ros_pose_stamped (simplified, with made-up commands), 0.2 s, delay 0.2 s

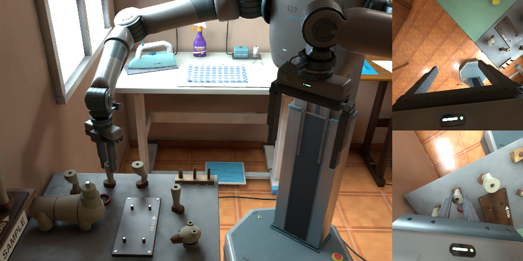R 594 -446 89, 0 0 -100, -9 100 0, 31. L 596 231 458, 0 0 -100, 0 -100 0, 128. Base. Camera 1258 498 920, -66 -54 -52, -64 77 0
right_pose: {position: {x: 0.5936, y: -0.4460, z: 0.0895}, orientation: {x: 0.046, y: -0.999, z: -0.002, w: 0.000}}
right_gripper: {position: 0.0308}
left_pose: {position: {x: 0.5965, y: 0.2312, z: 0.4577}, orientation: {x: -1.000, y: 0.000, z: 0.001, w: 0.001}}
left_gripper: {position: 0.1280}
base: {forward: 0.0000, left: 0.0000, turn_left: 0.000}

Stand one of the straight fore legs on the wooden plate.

right_pose: {position: {x: 0.5943, y: -0.4341, z: 0.1094}, orientation: {x: -0.003, y: -1.000, z: -0.002, w: 0.001}}
right_gripper: {position: 0.0208}
left_pose: {position: {x: 0.5966, y: 0.2310, z: 0.4577}, orientation: {x: -1.000, y: 0.000, z: 0.001, w: 0.000}}
base: {forward: 0.0001, left: 0.0000, turn_left: 0.000}
